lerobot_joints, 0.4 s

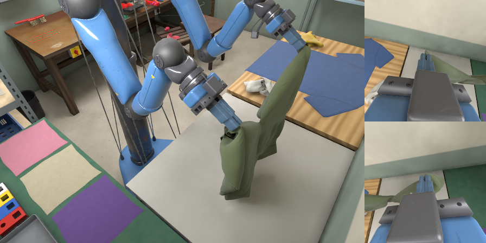R joints 4 23 130 3 -95 -2, 623 -246 636, 85 -1 -53, -1 -100 0, 3. L joints -1 24 129 0 -95 0, 628 209 636, 85 -1 -53, -1 -100 0, 2. Torso joints 793. Base. Camera 769 -619 1047, -44 54 -72, 80 60 -3
{"right_j1.pos": 4.5, "right_j2.pos": 23.3, "right_j3.pos": 129.8, "right_j4.pos": 3.0, "right_j5.pos": -95.0, "right_j6.pos": -1.8, "right_grip.pos": 3, "left_j1.pos": -0.8, "left_j2.pos": 23.9, "left_j3.pos": 129.0, "left_j4.pos": -0.2, "left_j5.pos": -95.0, "left_j6.pos": -0.1, "left_grip.pos": 2, "t1.pos": 792.9, "forward.pos": 0.0, "left.pos": 0.0, "turn_left.pos": 0.0}

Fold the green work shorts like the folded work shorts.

{"right_j1.pos": 4.4, "right_j2.pos": 21.7, "right_j3.pos": 129.7, "right_j4.pos": 2.9, "right_j5.pos": -93.2, "right_j6.pos": -1.9, "right_grip.pos": 6, "left_j1.pos": -0.7, "left_j2.pos": 22.3, "left_j3.pos": 128.9, "left_j4.pos": -0.2, "left_j5.pos": -93.3, "left_j6.pos": -0.2, "left_grip.pos": 0, "t1.pos": 831.3, "forward.pos": 0.1, "left.pos": -0.1, "turn_left.pos": 0.0}
